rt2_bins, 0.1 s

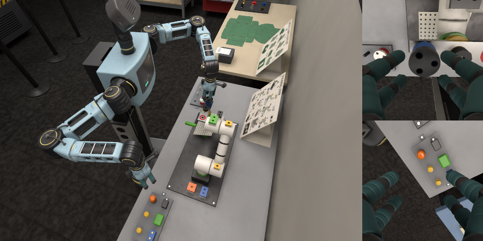R 220 -460 1075, 0 0 -100, 76 -64 0, 58, tips 18 -37 131, 19 37 131, -19 37 131, -19 -37 131. L 421 114 1005, 0 0 -100, -16 -99 0, 43, tips 19 30 131, 19 -29 131, -19 -30 131, -19 30 131. Base. Camera 486 -736 1896, -17 58 -80, 98 21 -6

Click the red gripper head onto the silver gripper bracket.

0 128 128 128 128 128 128 122 128 128 128 128 128 128 128 128 128 128 128 128 123 141 132 128 128 128 157 128 128 128 128 128 128 128 128 128 128 128 128 128 128 128
